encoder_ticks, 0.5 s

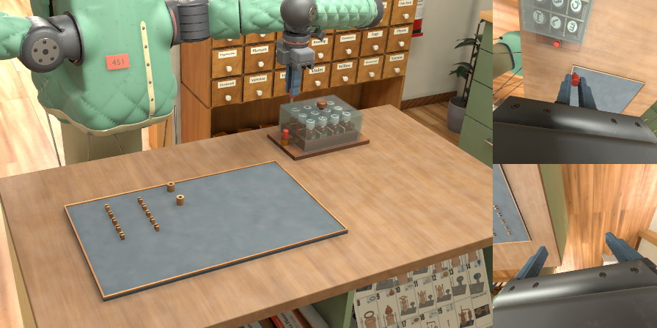R joints 0 111 11 106 113 -94 19, 598 -619 284, 0 0 -100, 0 -100 0, 110. L joints 98 58 -79 124 104 -102 -28, 606 241 212, 0 0 -100, 99 -11 0, 14. Torso joints 522. Base. Camera 1794 -727 861, -71 50 -50, 56 83 4
2044,3307,2173,3255,3330,983,2263,110,3168,2706,1153,3460,3231,886,1728,14,522,0,0,2048

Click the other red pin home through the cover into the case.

2042,3308,2174,3253,3331,983,2261,110,3157,2855,1169,3462,3221,858,1581,0,521,0,0,2048
